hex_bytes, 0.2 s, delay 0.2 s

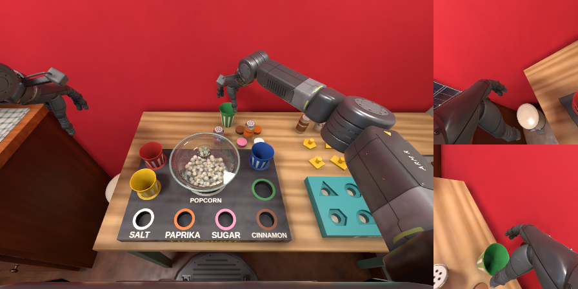R 44 474 593, 0 100 0, -50 0 86, 94, tips 15 -8 124, 24 101 125, 6 101 125, -10 40 66, -22 39 59. L -398 363 383, 0 100 0, 17 0 -99, 86, tips 15 3 125, 24 -98 125, 6 -97 125, -10 -40 66, -21 -39 59. Base. Head 0 52. Camera 1472, 0 79 62, 100 0 0

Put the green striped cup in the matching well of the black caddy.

7EF7D18D18008008002B680281E8037FF7D28017FF7D88008008008008008008008058037FD8008008001C4800800800800800800800800800800800800800800800800800800800800
